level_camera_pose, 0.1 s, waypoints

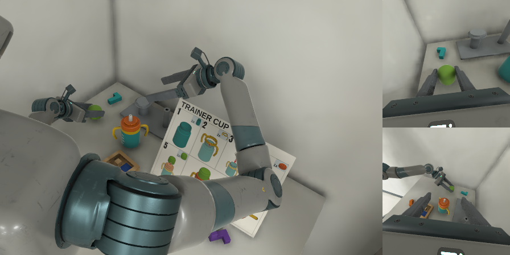R -25 681 867, -76 57 31, 38 1 92, 98. L -279 948 1032, 45 58 68, 83 0 -55, 55. Base. Camera 986, 8 69 72, 99 -12 0
R494670467424557531538501592098 L430737508545558568583500445055 B500500500

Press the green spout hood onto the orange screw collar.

R494670467424558530538501593098 L430730508545557569583500445045
